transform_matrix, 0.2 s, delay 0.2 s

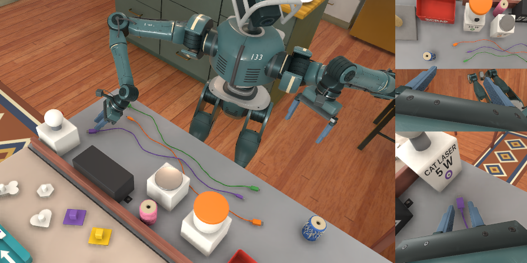R 452 -455 47, 37 -52 -77, -81 -59 1, 32. L 395 303 381, 24 -12 -96, -42 -91 1, 110. Base. Camera 1220 214 1097, -65 -20 -73, -40 91 12
right matrix: 0.458 -0.807 0.373 0.452 -0.617 -0.591 -0.520 -0.455 0.640 0.007 -0.768 0.047; gripper: 0.032
left matrix: 0.874 -0.421 0.243 0.395 -0.403 -0.907 -0.120 0.303 0.271 0.007 -0.963 0.381; gripper: 0.110
base: 0.000 0.000 0.000

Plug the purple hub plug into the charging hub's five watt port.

right matrix: 0.460 -0.806 0.373 0.459 -0.616 -0.592 -0.519 -0.461 0.639 0.009 -0.769 0.034
